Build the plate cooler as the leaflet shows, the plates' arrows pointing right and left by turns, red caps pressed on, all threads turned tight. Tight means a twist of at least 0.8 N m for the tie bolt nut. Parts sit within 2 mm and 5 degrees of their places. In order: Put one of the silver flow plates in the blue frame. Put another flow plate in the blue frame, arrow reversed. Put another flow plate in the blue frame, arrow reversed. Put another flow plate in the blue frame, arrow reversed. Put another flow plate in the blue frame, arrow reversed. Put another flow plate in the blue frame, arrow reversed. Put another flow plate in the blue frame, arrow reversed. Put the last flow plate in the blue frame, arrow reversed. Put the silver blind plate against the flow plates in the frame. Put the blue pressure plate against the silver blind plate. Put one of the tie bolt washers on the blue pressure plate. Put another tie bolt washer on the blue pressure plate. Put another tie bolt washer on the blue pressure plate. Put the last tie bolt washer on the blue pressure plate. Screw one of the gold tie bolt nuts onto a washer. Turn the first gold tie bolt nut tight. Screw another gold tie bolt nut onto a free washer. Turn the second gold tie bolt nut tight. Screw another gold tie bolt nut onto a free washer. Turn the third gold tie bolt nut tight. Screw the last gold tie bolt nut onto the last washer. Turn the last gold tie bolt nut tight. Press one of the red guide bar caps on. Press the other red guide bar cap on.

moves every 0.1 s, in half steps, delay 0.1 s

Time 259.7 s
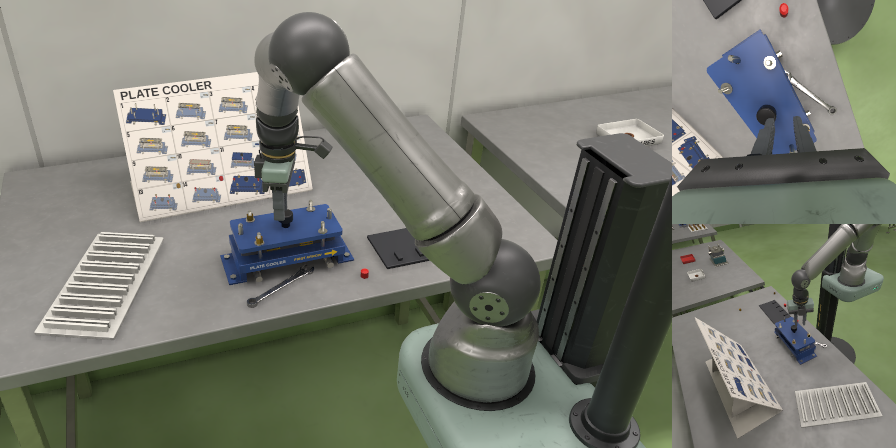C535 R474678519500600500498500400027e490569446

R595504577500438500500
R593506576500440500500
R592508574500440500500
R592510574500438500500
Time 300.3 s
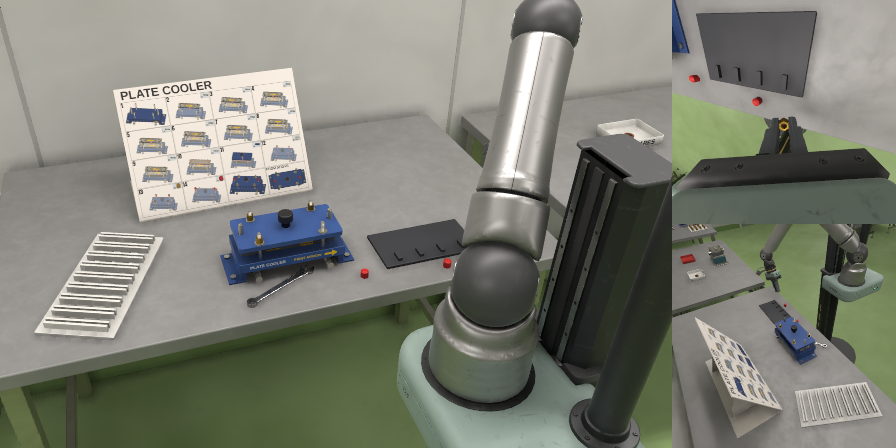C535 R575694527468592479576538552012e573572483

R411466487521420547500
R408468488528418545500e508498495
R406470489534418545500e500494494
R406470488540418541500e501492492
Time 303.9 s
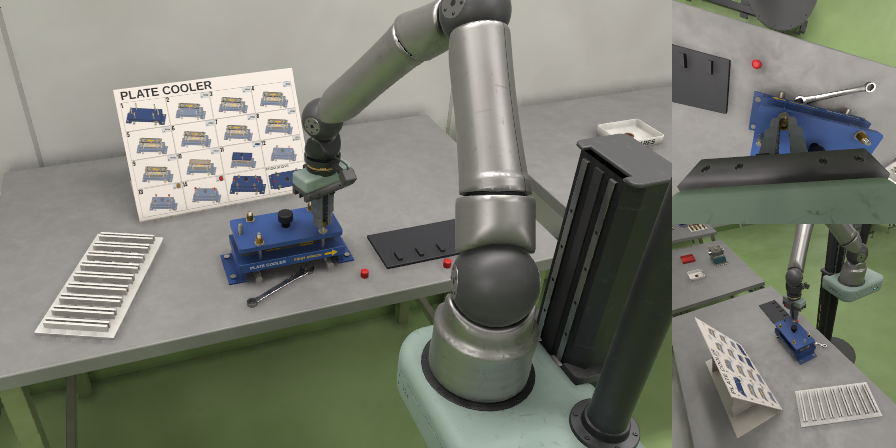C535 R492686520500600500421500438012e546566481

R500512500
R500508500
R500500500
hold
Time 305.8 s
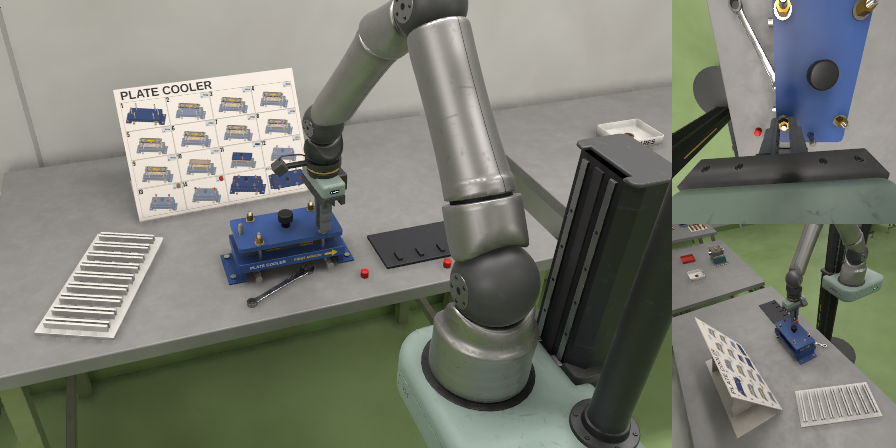C535 R492687520500600500471500596012e528561471

R500500500500618500500
R500500500501616498500
R498500499501616498500e470502484
R498500499500616500500
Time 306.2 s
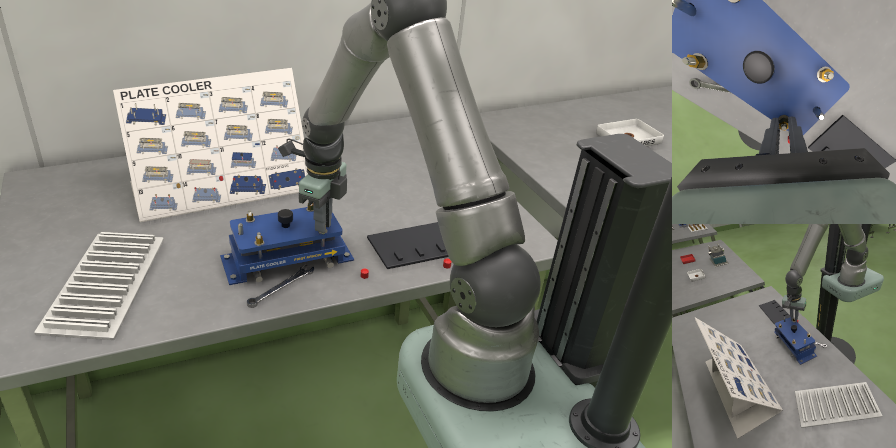C535 R492688519500600500556500583012e520561467

R500500500500616500500
R500500500501616498500
R500500500500616500500
R500500500500616500500
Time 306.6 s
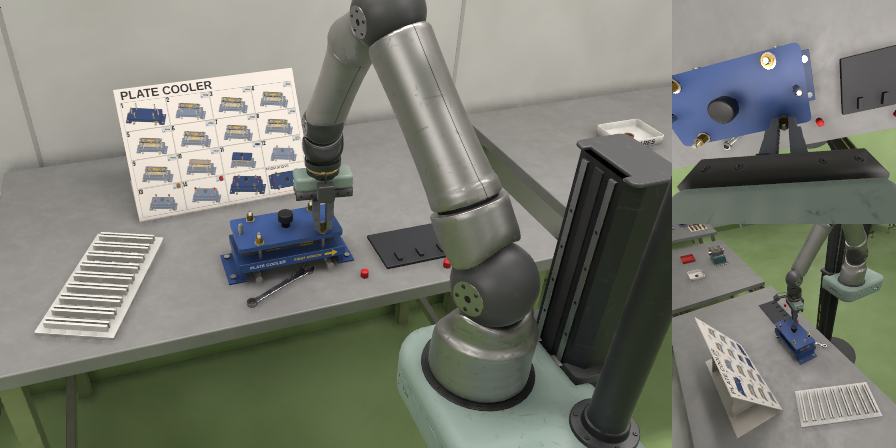C535 R492688519500600500600500507012e513562463

R499500502501618498500
R499500502501616498500
R499500502500616500500
R500500500501616498500
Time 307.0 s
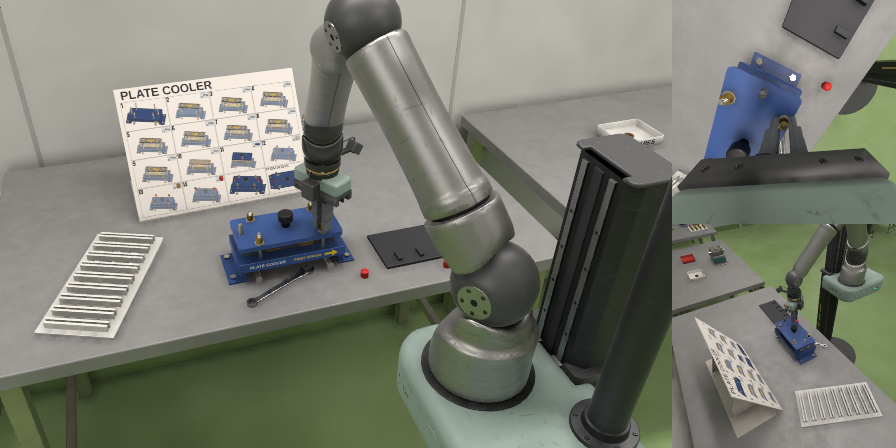C535 R492688519500600500568500427012e505564458

R500500500501616498500
R500500500501616498500
R500500500500616500500
R500500500501616498500e466520483
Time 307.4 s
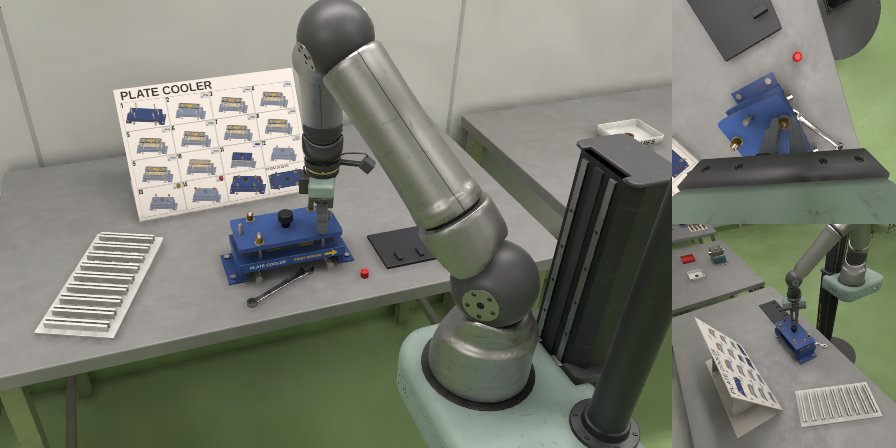C535 R492688520500600500485500401012e496568454

R500500500501608498500
R500500500500566500500
R500500500500522500500
hold
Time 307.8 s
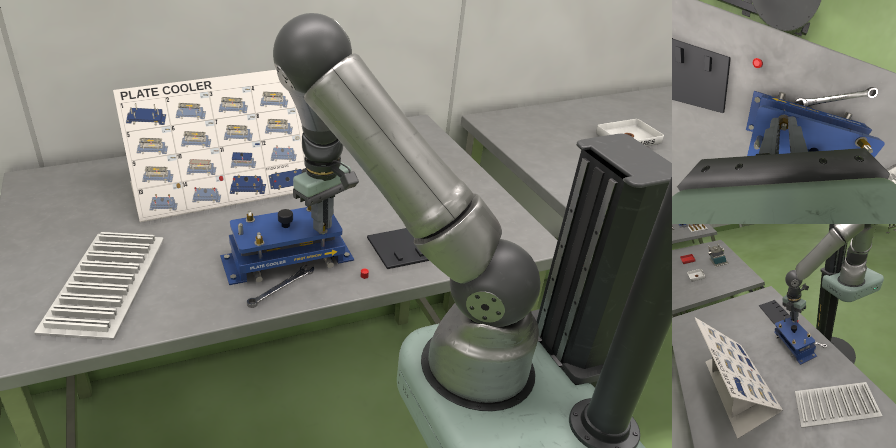C535 R492688520500600500423500436012e489571450

hold
R500500500500500500510
hold
hold
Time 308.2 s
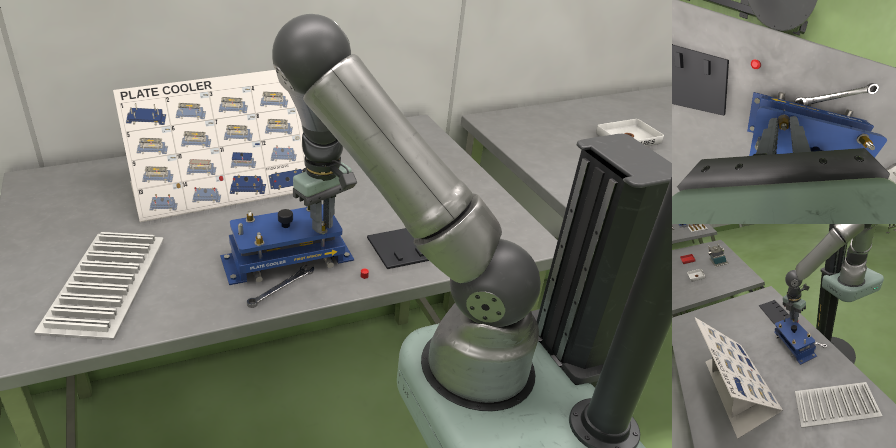C535 R492688520500600500422500438022e489571450

hold
R500500500500474500500
R500500500500426500500
R500500500500394500500
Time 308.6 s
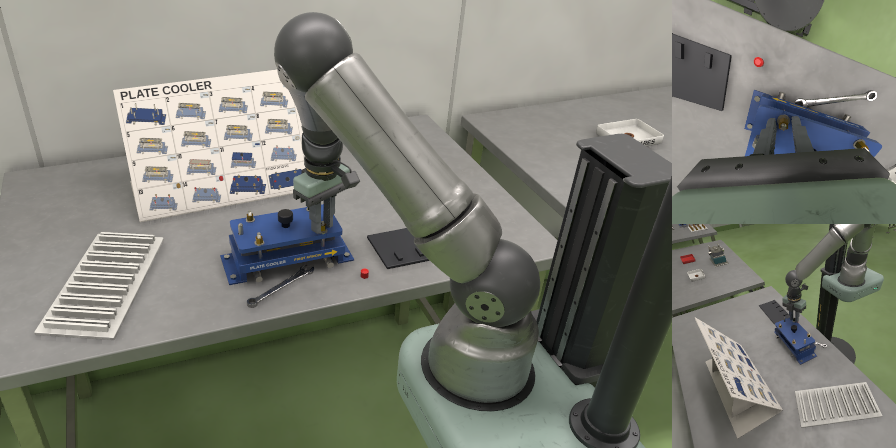C535 R491688520500600500433500426022e490571451

R500500500500384500500
R500500500500382500500
R501500498500384500500
R501498498500384500500
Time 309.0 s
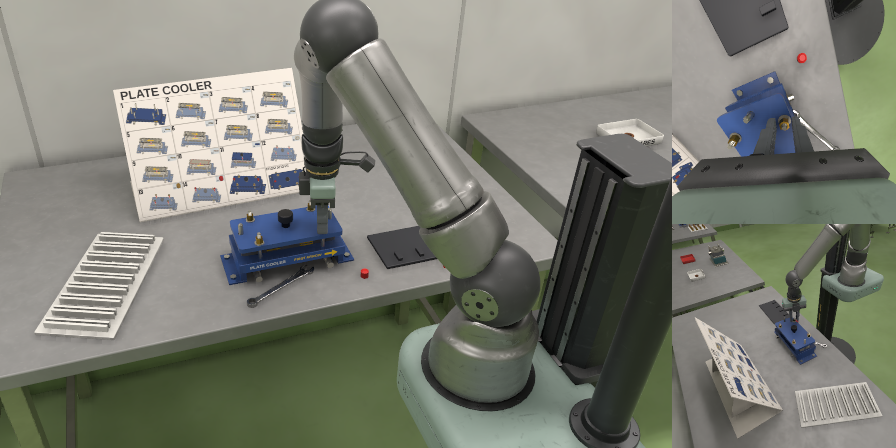C535 R492688520500600500515500401022e498566455

R500498500500384500500
R500500500498384499500
R500500500498384499500
R500500500500384500500
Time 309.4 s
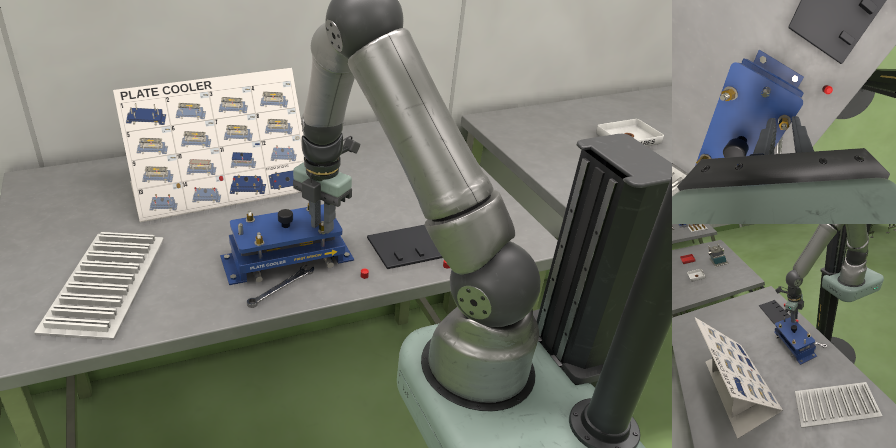C535 R491688519500600500586500450022e506563459

R502500501499382502500
R500500500498384499500
R500500500500384500500
R501500498500384500500
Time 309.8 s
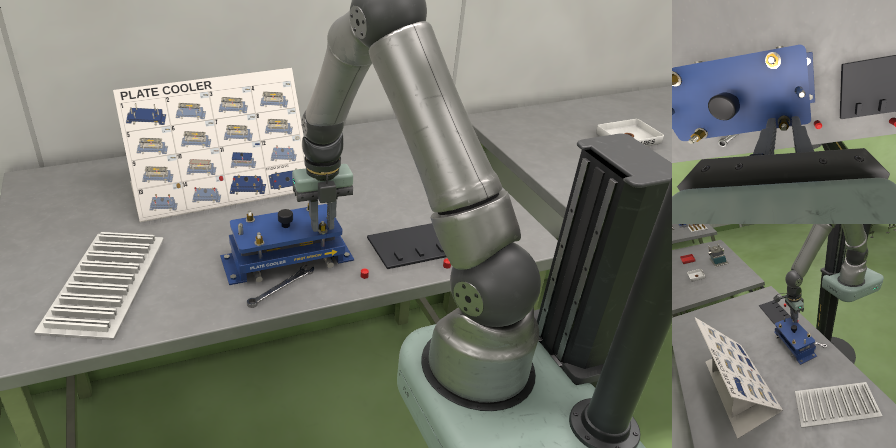C535 R492688520500600500593500536022e514562463

R502500501500384500500
R500500500500384500500
R500500500500384500500e540500524
R500500500498384499500
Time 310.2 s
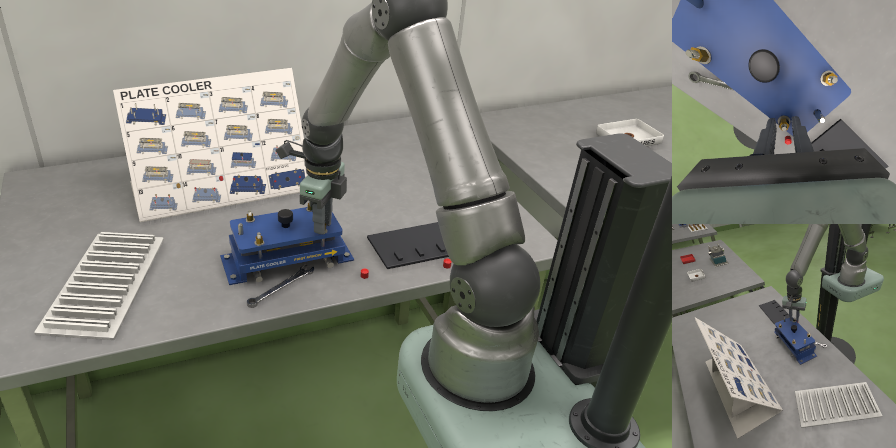C535 R492688519500600500530500595022e521561467

R500500500498384499500
R500500500500384500500
R500500500499384502500
R500500500499384502500
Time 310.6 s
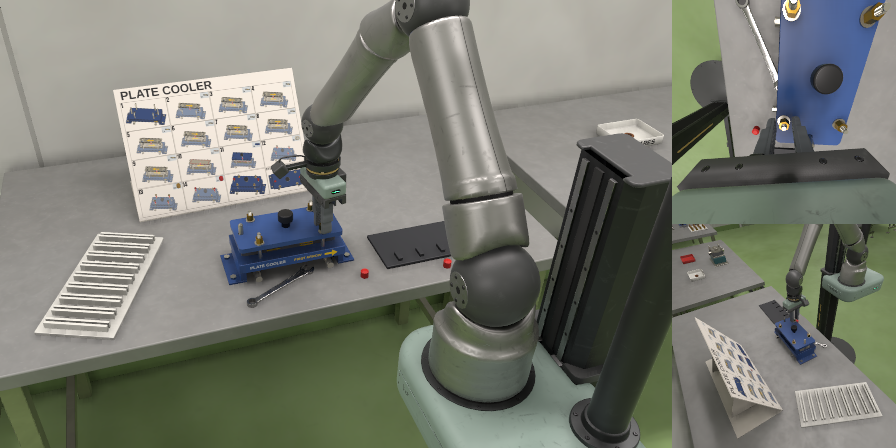C535 R492687519500600500444500583022e529562472

R500500500500382500500
R500500500500384500500
R500500500500384500500
R500500500500384500500
